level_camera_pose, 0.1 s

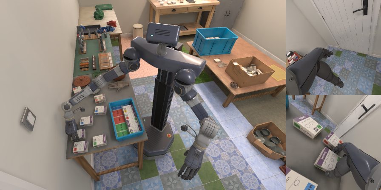R -483 1034 528, 0 100 0, 26 0 -97, 70, tips 15 4 125, 24 89 125, 6 89 126, -10 40 66, -21 39 59. L 219 805 244, -18 98 1, 40 7 91, 96, tips 15 12 123, 21 -106 124, 4 -106 125, -13 -107 122, -28 -104 102. Base. Camera 1070, 1 74 67, 100 -1 0
R379758382500600500526500403070t500500500i500500500m500500500r500500500l500500500 L555701311482598501540507591096t500500500i500500500m500500500r500500500l500500500 B500500500

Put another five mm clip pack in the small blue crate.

R379758382500600500526500403053t501518499i500495500m500495499r500500497l500500497
